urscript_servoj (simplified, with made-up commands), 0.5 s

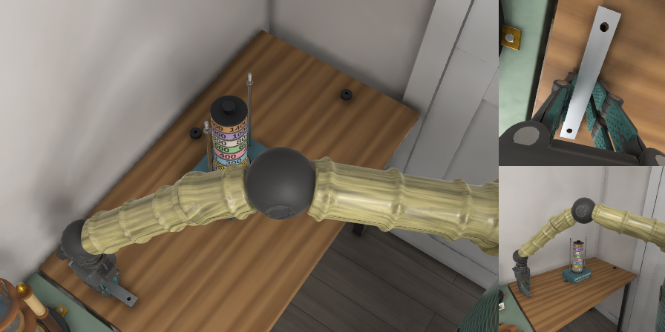R joints 108 -15 3 59 1 -49 29, 933 5 21, 0 -1 -100, -25 -97 1, 26. Torso joints 609. Camera 444 425 1458, 16 -49 -86, -95 -32 0
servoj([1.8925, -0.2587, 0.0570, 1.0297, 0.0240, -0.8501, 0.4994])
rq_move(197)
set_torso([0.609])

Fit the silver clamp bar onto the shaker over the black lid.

servoj([1.9322, -0.2527, 0.0638, 1.0714, 0.0267, -0.8466, 0.4930])
rq_move(232)
